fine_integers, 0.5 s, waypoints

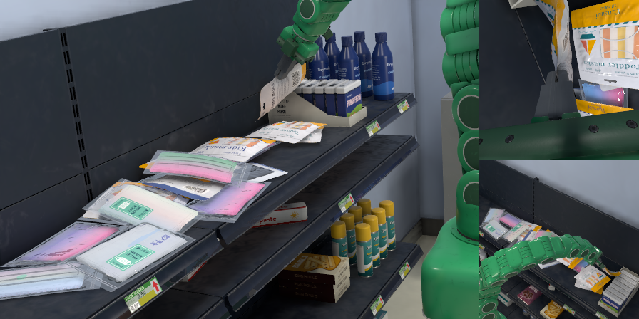R 665 -292 173, 62 -10 -78, -77 12 -62, 2. Camera -266 1478 521, 50 -82 -27, -86 -50 -10
66467,-29179,17335,-17019,19909,-7022,195

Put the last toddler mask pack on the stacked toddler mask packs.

61505,-28571,11335,-17142,19743,-6958,393
